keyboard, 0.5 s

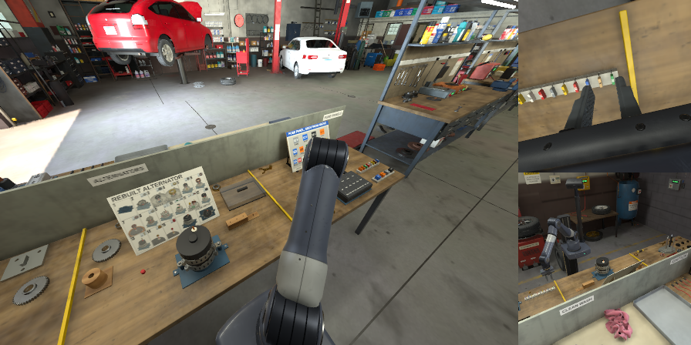R 239 704 582, 0 100 0, -83 0 -56, 31. Base. Camera 821, 0 63 78, 100 0 0

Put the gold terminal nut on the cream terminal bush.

> d108 f26 w35 q9
